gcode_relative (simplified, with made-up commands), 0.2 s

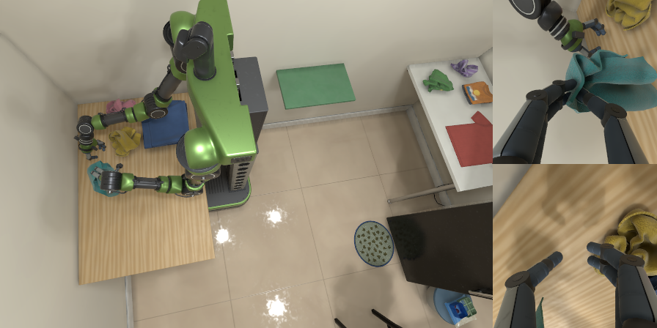R 662 -94 92, 0 0 -100, -58 -82 0, 36, tips 0 -27 146, 12 26 147, -12 26 147. L 582 87 291, 67 -55 -50, -38 32 -87, 0, tips 0 7 146, 12 -5 147, -12 -8 148. Base. Camera 57 497 1524, -13 -27 -95, -98 17 9

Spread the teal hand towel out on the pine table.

T1 G91 G1 X0.0 Y0.0 Z0.0 A0.0 B0.0 C0.0 S36.5
